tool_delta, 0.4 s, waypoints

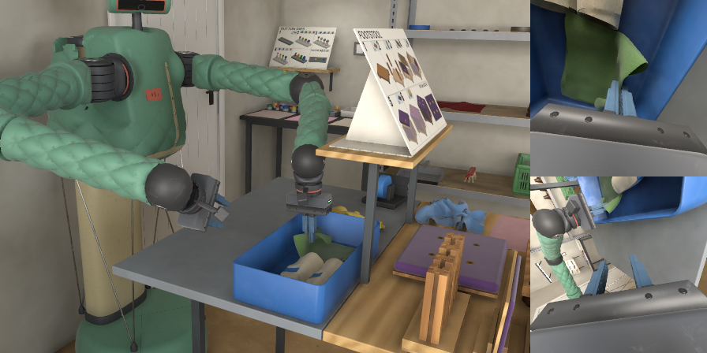R -92 404 1065, 40 53 75, -25 85 -47, 40. L 128 540 1258, 6 100 -3, -88 7 47, 3. Base. Camera 1385, 1 28 96, 100 -2 0

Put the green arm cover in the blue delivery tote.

R500500500 L500504499498500500516 B500500500
